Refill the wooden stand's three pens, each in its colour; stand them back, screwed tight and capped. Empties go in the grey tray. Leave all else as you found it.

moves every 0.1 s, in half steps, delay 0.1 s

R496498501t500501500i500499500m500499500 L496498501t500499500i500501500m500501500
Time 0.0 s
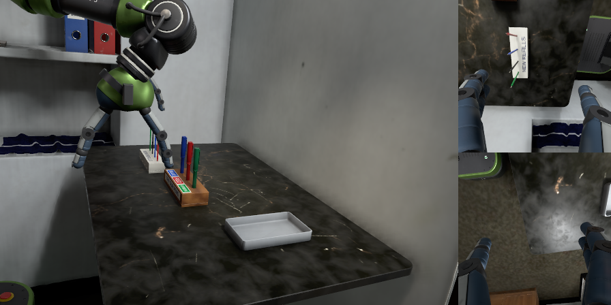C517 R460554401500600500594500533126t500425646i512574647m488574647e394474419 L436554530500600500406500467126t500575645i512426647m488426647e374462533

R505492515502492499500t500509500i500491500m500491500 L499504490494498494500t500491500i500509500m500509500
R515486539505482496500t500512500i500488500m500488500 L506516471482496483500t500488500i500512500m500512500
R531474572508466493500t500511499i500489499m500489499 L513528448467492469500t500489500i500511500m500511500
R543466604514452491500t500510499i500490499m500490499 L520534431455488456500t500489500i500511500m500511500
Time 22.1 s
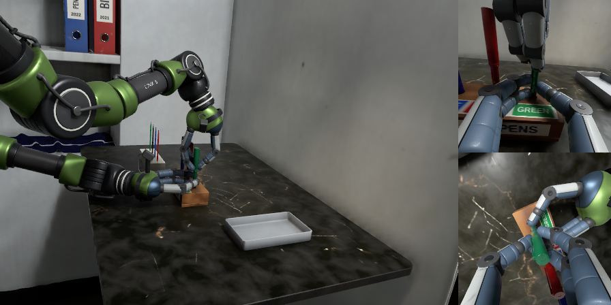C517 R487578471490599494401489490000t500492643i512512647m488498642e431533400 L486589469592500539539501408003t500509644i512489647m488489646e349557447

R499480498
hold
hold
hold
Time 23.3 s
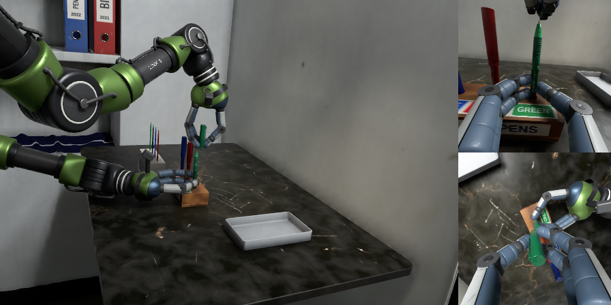C517 R491562469492599493401491490001t500489645i512512647m488502644e433530402 L485589469592500539539501408003t500509644i512489647m488489646e349557447

R601514407488502483500m500503501
R581544411494502487500
R551578423501500496500
R506608446508498506500
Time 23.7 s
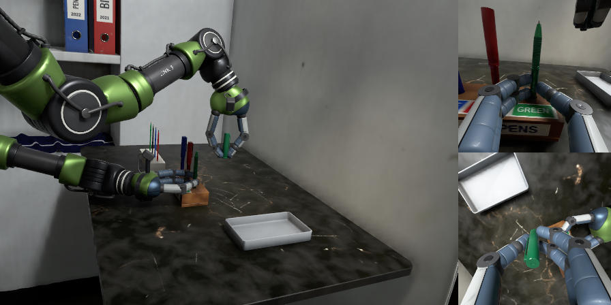C517 R505565456499599489400498491004t500488646i512511647m488506646e437533396 L486589469592500539539501408003t500509644i512489647m488489646e349557447

R473624467514498512500
R457626484515498514500
R458620492512500513500
R472602496
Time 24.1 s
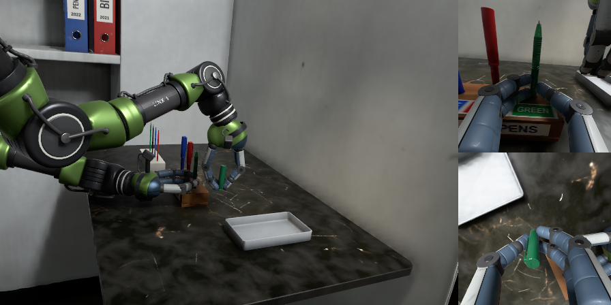C517 R502583450493600495401493490004t500488646i512511647m488506646e434540387 L485589469592500539539501408003t500509644i512489647m488489646e349557447

R485584499504500505500
R494562500
R497542499
R497524499
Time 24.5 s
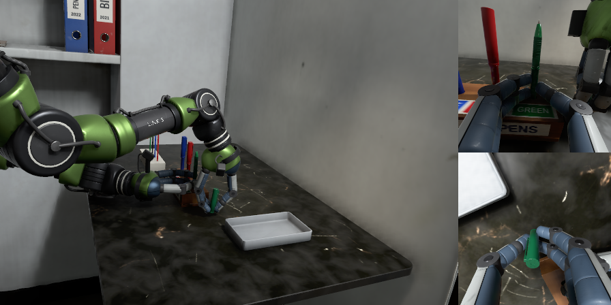C517 R499596450490599497401490490004t500488646i512511647m488506646e431543385 L485589469592500539539501408003t500509644i512489647m488489646e349557447

hold
R497508499
hold
hold
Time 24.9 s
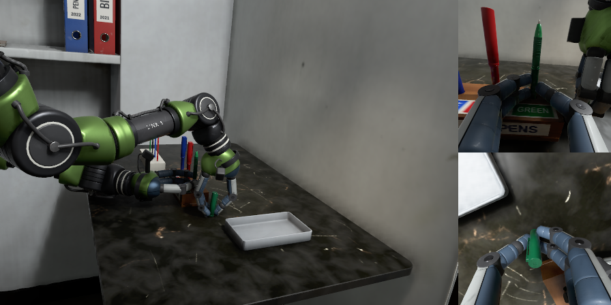C517 R499598450491600498401491490003t500489646i512512647m488506646e431543384 L485589469592500539539501408003t500509644i512489647m488489646e349557447

R497504499
Ri500496498
R497502499t500501500i500499500
Rt500499500i500501500m500501500
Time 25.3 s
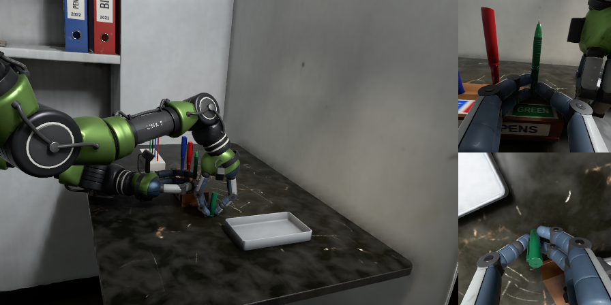C517 R499598450491600498401491490003t500489646i512512647m488506646e431543384 L485589469592500539539501408003t500509644i512489647m488489646e349557447

Rt500498500i500502500m500503500
Rt500496500i500503499m500504500
Rt500495500i500504499m500505500
Rt500493501m500507501
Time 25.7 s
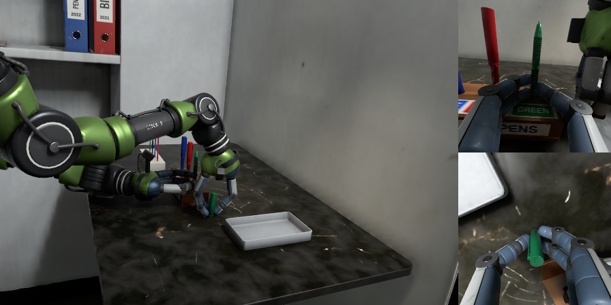C517 R499598450491600498401491490007t500488645i512515647m488509645e431543384 L485589469592500539539501408003t500509644i512489647m488489646e349557447

Rt500493501i500502500
Rt500493501m500504501
Rt500494501i500499500
Rt500490501i500503500m500505500
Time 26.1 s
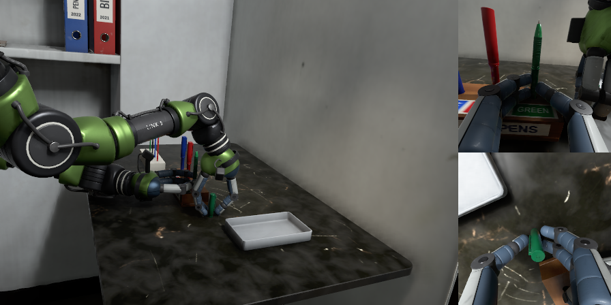C517 R499598450491600498401490490016t500483645i512517647m488515646e431543384 L485589469592500539539501408003t500509644i512489647m488489646e349557447

Rt500489501i500504500m500506500
Rt500490501
R500504500500500500500t500492501
R499500498
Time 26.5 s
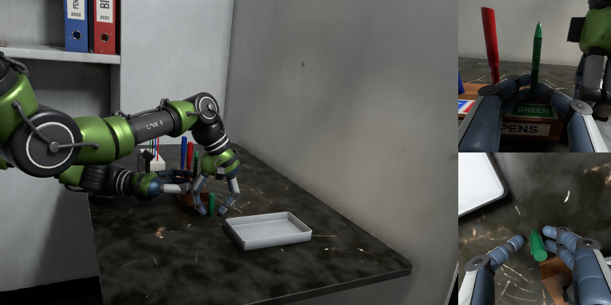C517 R499597450491600498401491490028t500475645i512521647m488521647e431543384 L485589469592500539539501408003t500509644i512489647m488489646e349557447

R499476498
R499444498t500500501i500495500m500496500
R501406502t500508500m500495500
R502382508502504499500t500504500i500499500m500499500
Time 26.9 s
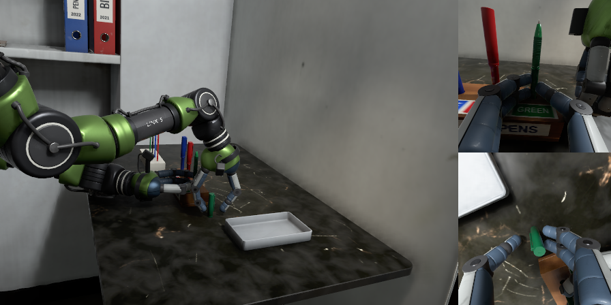C517 R499591450491600498401491490027t500474646i512518647m488518647e431543384 L485589469592500539539501408003t500509644i512489647m488489646e349557447

R505372530505520490500t500505498i500496499m500497499
R505372557511536482500t500504500i500499500m500498500
R491376578519544481500t500503499i500498499
R473386588522540485500t500503499i500498499
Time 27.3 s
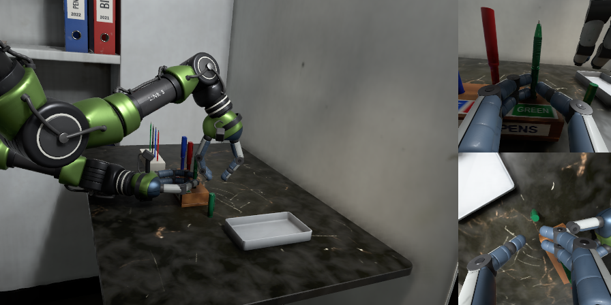C517 R500572457498600503400498503019t500480645i512516646m488516646e433539390 L485589469592500539539501408003t500509644i512489647m488489646e349557447

R444406587519530494500t500503500i500500501
R424430579509522501500t500501500i500499500m500499499
R427468555491516505500t500501500i500498500m500498499
R446500528478514505500t500499500i500499500m500499500
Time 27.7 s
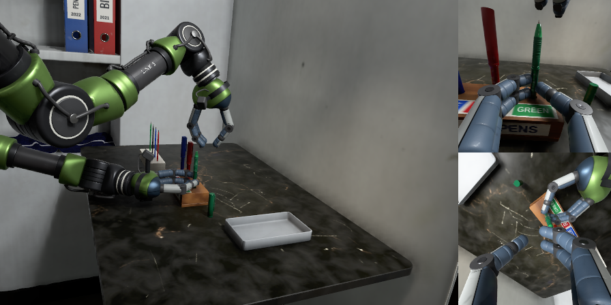C517 R492560469502599511401500517016t500482645i512515647m488515646e432535397 L485589469592500539539501408003t500509644i512489647m488489646e349557447

R469514510478510503500t500502500i500499500m500498500
Rm500499500
Rt500501501i500502500m500502501
hold
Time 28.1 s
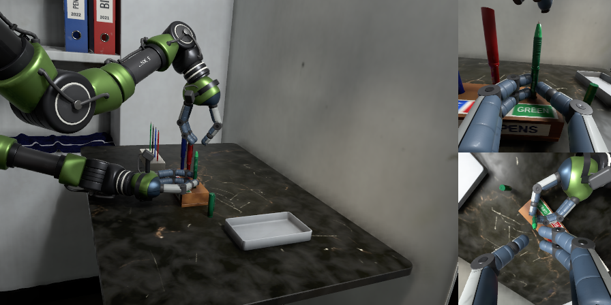C517 R487561471500600501402500522013t500484645i512514646m488514646e430531403 L485589469592500539539501408003t500509644i512489647m488489646e349557447

hold
R502516499495500510500 Lt500479489i500520491m500518492
R502534499492500515500 Lt500482491i500518492m500515493
R504552499493500517500 Lt500484492i500516493m500514494
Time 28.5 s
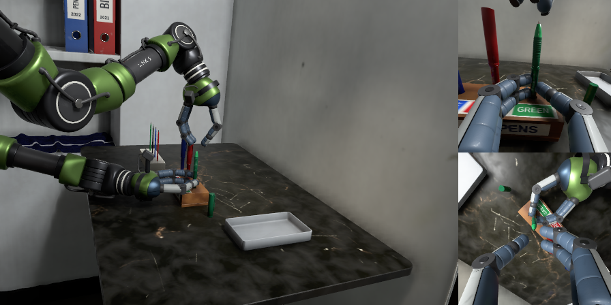C517 R487562471498600499403498522016t500483646i512516647m488516647e430531403 L485589469592500539539501408003t500509644i512489647m488489646e349557447

R502562499 Lt500486494i500515494m500512495
R501558497 Lt500487494i500514494
R499550498 Lm500511495
R499534498 Lt500489495i500512495m500509496
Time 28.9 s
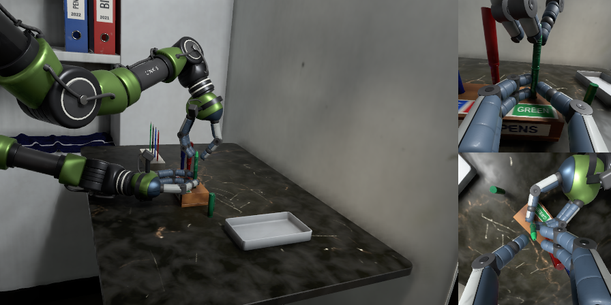C517 R487571471492600497403493522016t500483646i512516647m488516647e432529404 L485589469592500539539501408004t500510644i512489647m488489646e349557447

hold
hold
Rt500505500i500496500m500495500
Rt500506500i500495500m500494500
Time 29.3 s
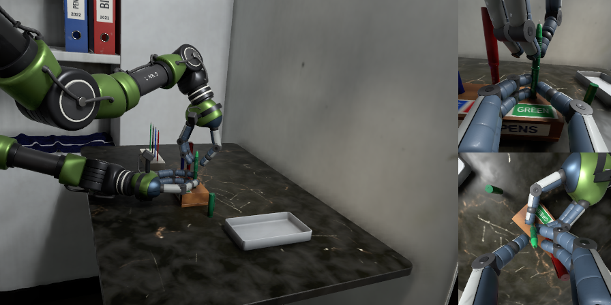C517 R487574471492600497403493522016t500483646i512516647m488516647e432530403 L485589469592500539539501408004t500510644i512489647m488489646e349557447

Rt500506500i500495500m500494500
Rt500506500i500495500m500494500
Rt500501500i500495500m500494500
Rt500502499i500499499m500497499
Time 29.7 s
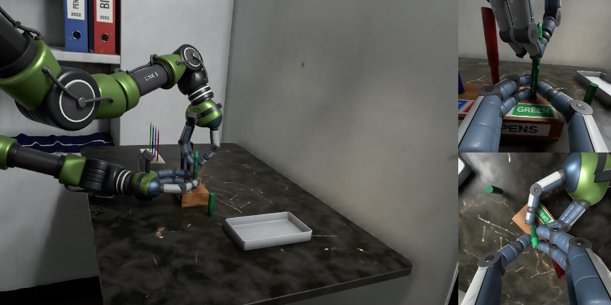C517 R487574471492600497403493522003t500489646i512511647m488509647e432530403 L485589469592500539539501408004t500510644i512489647m488489646e349557447

Rt500506497i500496498m500497498
Rt500512495i500493497m500494497
R499500498500498500500t500514494i500490496m500493496
R497500499500486500500t500512494
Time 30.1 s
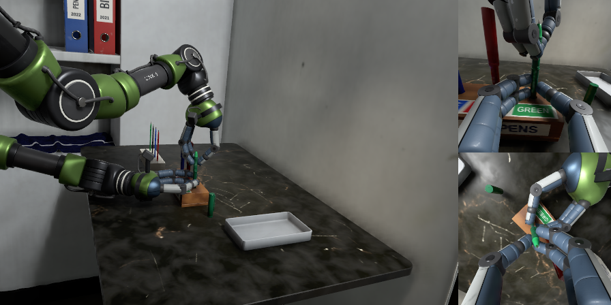C517 R487574471492600497403493522000t500492645i512511647m488503645e432530403 L485589469592500539539501408004t500510644i512489647m488489646e349557447

R497498499500472500500t500511495i500488495m500495498
R496498499500460500500m500496499
R496498499500454500500
R496498501500452500500
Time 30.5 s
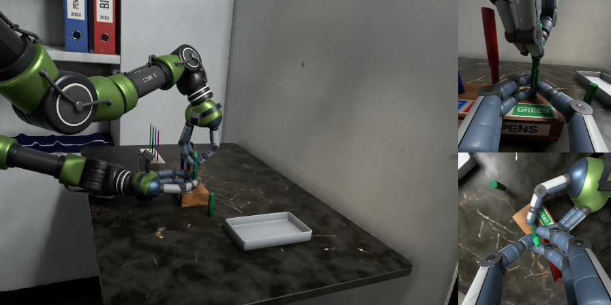C517 R487574471492600496401493508000t500493645i512511647m488501644e431532402 L485589469592500539539501408004t500510644i512489647m488489646e349557447

R497500499500450500500
R497500499500450500500
R496498499500450500500t500508497i500489496m500498499
R496500499500452500500t500504499i500492497m500501500
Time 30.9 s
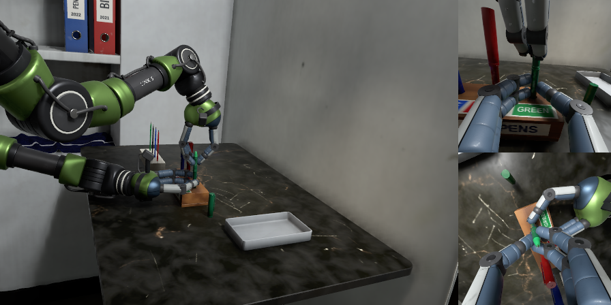C517 R487574471494600493402493482000t500493645i512511647m488501644e430534399 L485589469592500539539501408004t500510644i512489647m488488646e349557447

R496498499502454499500t500503499i500493497m500502500
R497500499502466499500
Rt500503499i500495498
Rt500501499i500498499m500499500
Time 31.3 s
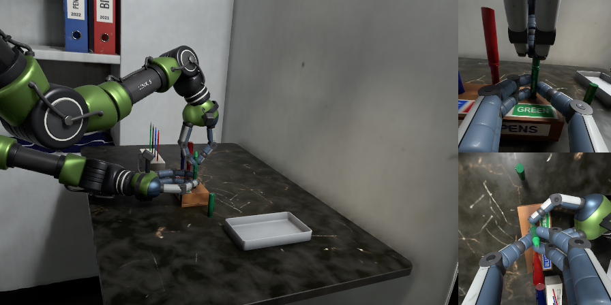C517 R486574471496600493409493460000t500492645i512510647m488503644e429537397 L485589469592500539539501408004t500510644i512489647m488488646e349557447

Rt500499500i500501500m500500501
Rt500498500i500502500m500502500
Rt500497500i500503500m500503500
Rt500496500i500504500m500504500
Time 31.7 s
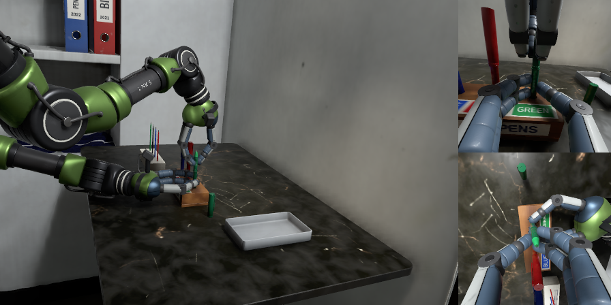C517 R486574471496600493409493458002t500489646i512512647m488504645e429537396 L485589469592500539539501408004t500510644i512489647m488488646e349557447

Ri500502500
Rm500504501
R500498500500502500500t500499500i500499500m500505501
R503498495503518497500m500505501
